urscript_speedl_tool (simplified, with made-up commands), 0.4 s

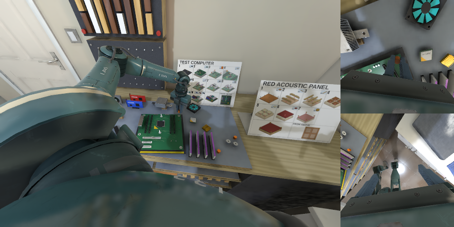R 388 236 -25, 0 100 0, 69 0 -72, 110. L 57 475 512, 0 100 1, 81 0 -59, 14. Base. Head 46 44. Camera 545, 0 70 71, 100 0 0

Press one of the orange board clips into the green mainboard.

right: speedl(in_tool([0.000, 0.000, 0.000, 0.00, 0.00, 0.00]), a=5)
right: rq_move(0)
left: speedl(in_tool([-0.022, 0.009, -0.001, 0.00, 0.00, 0.11]), a=5)
left: rq_move(254)
set_base([0.000, 0.000, 0.000])
set_head([0.00, 0.00])
